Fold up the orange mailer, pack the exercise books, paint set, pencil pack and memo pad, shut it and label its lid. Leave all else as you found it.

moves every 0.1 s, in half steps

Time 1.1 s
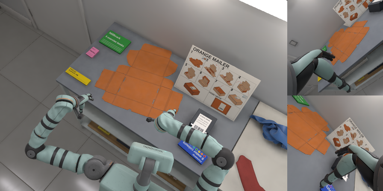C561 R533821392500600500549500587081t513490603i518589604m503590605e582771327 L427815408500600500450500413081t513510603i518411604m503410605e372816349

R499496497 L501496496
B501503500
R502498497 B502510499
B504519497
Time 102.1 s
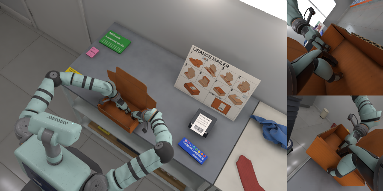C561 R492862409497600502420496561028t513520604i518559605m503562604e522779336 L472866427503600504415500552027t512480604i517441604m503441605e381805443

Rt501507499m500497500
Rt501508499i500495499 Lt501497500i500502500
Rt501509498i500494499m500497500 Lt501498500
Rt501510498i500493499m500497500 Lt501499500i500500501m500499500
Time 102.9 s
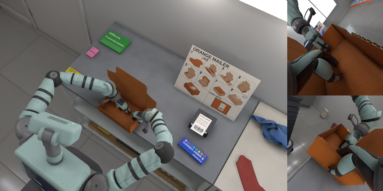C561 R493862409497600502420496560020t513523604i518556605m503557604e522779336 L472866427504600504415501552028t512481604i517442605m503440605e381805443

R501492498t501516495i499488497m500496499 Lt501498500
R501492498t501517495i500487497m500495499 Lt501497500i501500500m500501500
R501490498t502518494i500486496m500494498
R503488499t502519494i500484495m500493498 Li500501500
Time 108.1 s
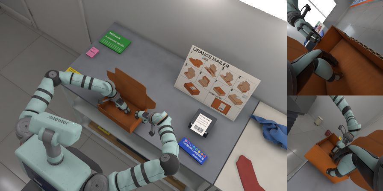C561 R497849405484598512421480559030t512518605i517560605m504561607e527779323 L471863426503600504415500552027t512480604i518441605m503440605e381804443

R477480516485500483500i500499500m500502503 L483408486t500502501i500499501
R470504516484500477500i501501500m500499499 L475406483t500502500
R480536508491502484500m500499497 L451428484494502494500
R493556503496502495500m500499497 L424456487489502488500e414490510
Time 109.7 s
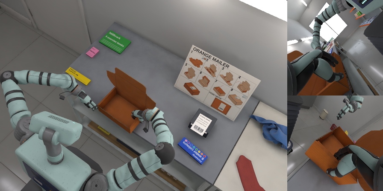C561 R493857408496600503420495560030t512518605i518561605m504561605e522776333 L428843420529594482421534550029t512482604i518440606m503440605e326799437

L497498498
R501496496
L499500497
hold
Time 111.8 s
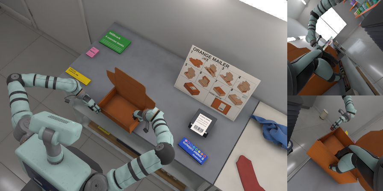C561 R493857408496600503420495560004t513531604i518548605m503548605e522776333 L430860423529594482421534550029t512482604i518440606m503440605e330808439

L501496498
Rt504530484
hold
hold
R522498503 L523498501500498500500
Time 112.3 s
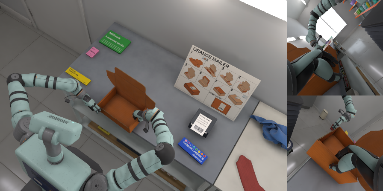C561 R493857408496600503420495560003t513532604i517548605m505548605e522776333 L431859424529594482421534550029t512482604i518440606m503440605e330808439

R546498507500498500500 L545498504
R557498509 L554498505500498500500
R557498509500498500500 L555496504500496500500
R554498510500498500500 L554496502
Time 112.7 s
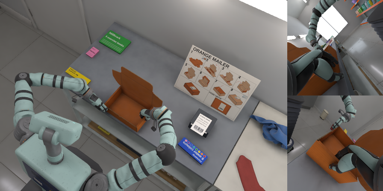C561 R505857410495600503419495559003t512532604i517548605m505548605e523780333 L442860425529594482420534549029t512482604i518440606m504440605e341810443

R552498509500498500500 L553496504
R552498509501498498500 L553496507501496498500
R554498510501498498500 L553496507
R554498510500498500500 L553496504
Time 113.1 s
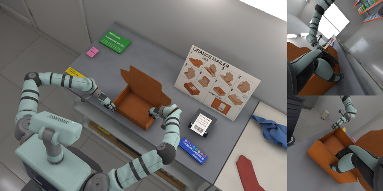C561 R517857413495600503418495557003t513532604i517548605m505548605e524784336 L454859427530594482419535547029t512482604i518440606m504440605e352813445

R549498509500498500500 L548498504500498500500e551500503
R528498505 L528498502e532496502
L508496498503498499500e512502501
Le503504499
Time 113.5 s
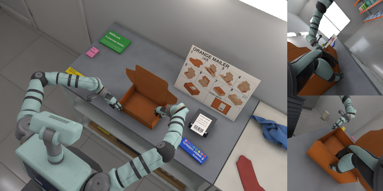C561 R524857414495600503418494556003t512532604i517548605m505548605e523788338 L461860427529594483418534546029t512482604i518440606m504440605e359812445

hold
hold
hold
Rt502516493i500490496m499494497 L491460489
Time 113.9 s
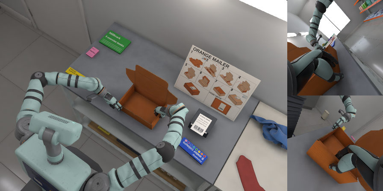C561 R524857414495600503418495557003t513532604i517548605m505548605e523787338 L461859427530594483418534546029t512482604i518440606m504440605e359812445

Rt499500500i500499500m500499500 L485422480
Rt500499500i500501500m500501500 L488408482
R499492497t500499500i500502500m501502500 L494412491e496452499
R499460497t500499500i500502500m501502500 L498446496e503470499
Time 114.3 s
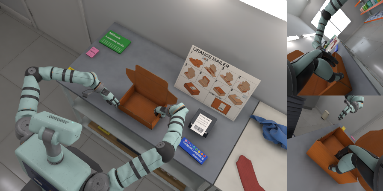C561 R524855414495600502418495557009t512529605i517550605m505550606e523787338 L459840425530594484418534546029t512482604i518440606m504440605e355801446

R496428492502500501500t500498500i500502500m501503500 L499480497
R480434469507502507500t500491500i500509500m500508500
R463452444512506515500t501489500i500511500m499510500
R457466428514508519500i500508500m498507500
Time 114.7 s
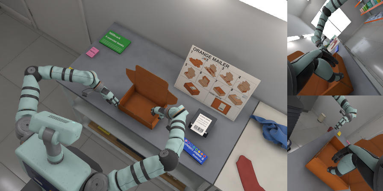C561 R518843406489599509420485559026t513521605i517559605m505559606e526779327 L459839425530594483418534546029t512482604i518440606m504440605e355799445

R455476424514506522500
R455480424516506523500e515502406
R456482429514506522500e508504416
R471486457509504516500
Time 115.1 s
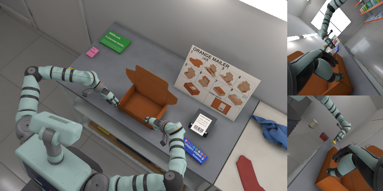C561 R509839391475594521427467560030t513518605i517561605m504560606e529778305 L459839424530594483418534546029t512482604i518440606m504440605e355799445

hold
hold
hold
R497498498
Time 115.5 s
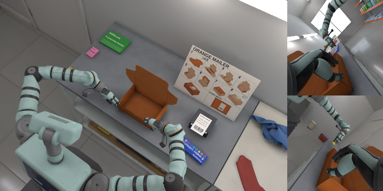C561 R509839391473594521428466560030t513518605i517561605m504560606e529779303 L459840425530594483418534546029t512482604i518440606m504440605e355799445

hold
Ri501500500 L497496498
hold
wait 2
Lt500502501i500497500m500499501
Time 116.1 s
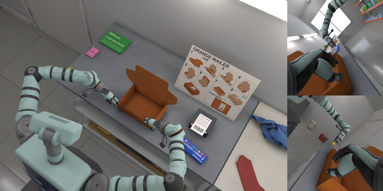C561 R508839391473594521428466560030t513518605i518561605m504560606e529779303 L459839425530594483418534546029t512482604i518440606m504440605e355799445

Lt500513502i500484499m500491501
Lt500530498i500468495m500478499
Lt499538491i500461489m500463493
Lt499535485i500468487m500461487
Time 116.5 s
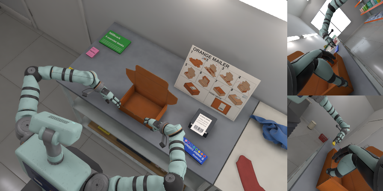C561 R508839391473594521428466560030t513518605i518561605m504560606e529779302 L459839424530594483418534546080t512507604i518411602m503419604e355799445

Lt500523486i500479488
Lt501512491
Lm500493495
Lt501502497
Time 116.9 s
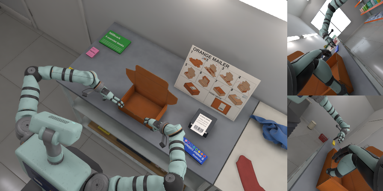C561 R508839391473594521428466560030t513518605i518561605m504560606e529779303 L459839424530594483418534546081t512530590i518390590m503392593e355799445

L489500509499492502500m500498498
L473504533498478503500
L465506549497468505500
L463506552497466505500
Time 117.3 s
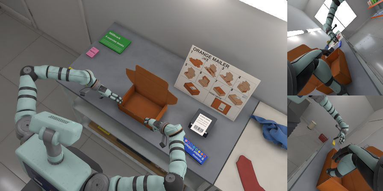C561 R509839391473594521428466560030t513518605i518561605m504560606e529779302 L454841431530594486411533533081t513531589i518390590m503390591e349797445

L463506552498466506500
L463508552497466508500
L464508550497466508500e473472489
L464506553498466506500e476470489
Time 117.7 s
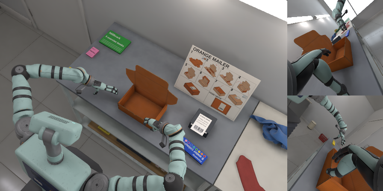C561 R508839391473594521428466560030t513518605i518561605m504560606e529779303 L446843443528596491404529508081t513531589i518390590m503390591e341792442

L464506553498466506500e482478490
L464508550498466506500e482478490
L464508550498466506500e487480494
L464506553498466506500e491482492
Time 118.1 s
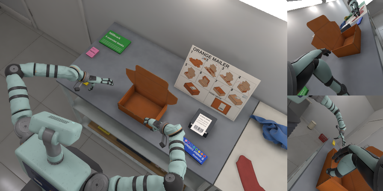C561 R508839391473594521428466560030t513518605i518561605m504560606e529779303 L438845455526597496405524482081t513531589i518390590m503390591e336786440

L464508553497466508500e494484494
L465508551497466508500e498490496
L465506551498466506500e495494497
L463506552498466506500e498500499
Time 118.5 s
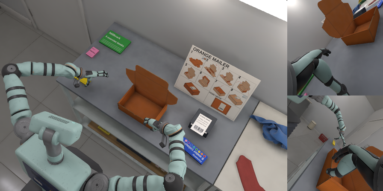C561 R508839391473594521428466560030t513518605i518561605m504560606e529779303 L431848468521598499412519457081t513531589i518390590m503390591e334784438

L463506552498466506500
L464508550498466506500
L465506551498466506500
L465508551497466508500
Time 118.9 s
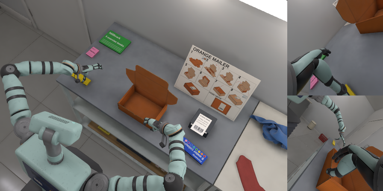C561 R508839391473594521428466560030t513518605i518561605m504560606e529779302 L422850480517599502425514435081t513531589i518390590m503390591e333784438

L465508551497466508500
L465506551498466506500
L465506551498466506500
L465506551498466506500e525500510
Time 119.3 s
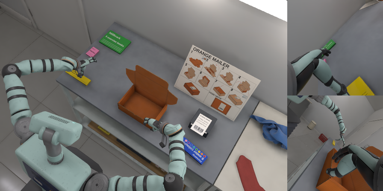C561 R508839391473594521428466560030t513518605i518561605m504560606e529779302 L415852492511599503444509417081t513531589i518390590m503390591e335785438

L465506551498466506500
L465506551498466506500
L465508551497466508500
L465508551497466508500
